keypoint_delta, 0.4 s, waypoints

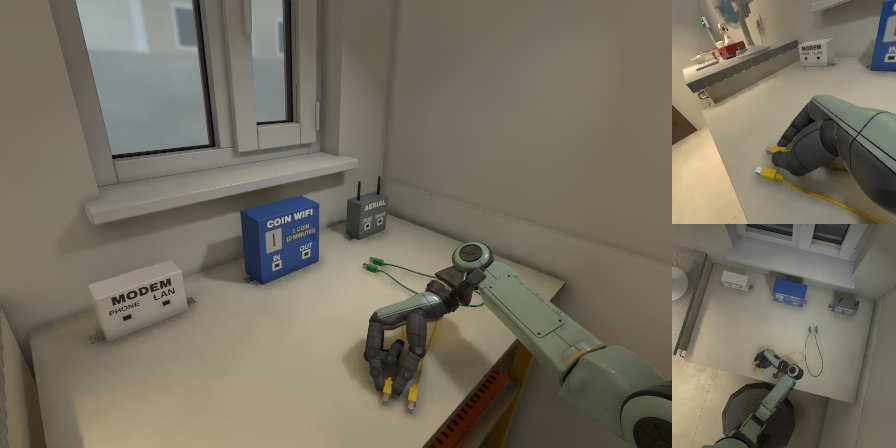R 99 456 408, -21 65 -73, -96 1 28, 0, tips 21 41 149, 22 68 150, 8 53 87, -13 48 77. Base. Camera 472, 1 40 91, 100 -3 0

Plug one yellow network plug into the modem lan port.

R500493500503501499495501502t500510497i501490497m500500494r500500496 B500500500
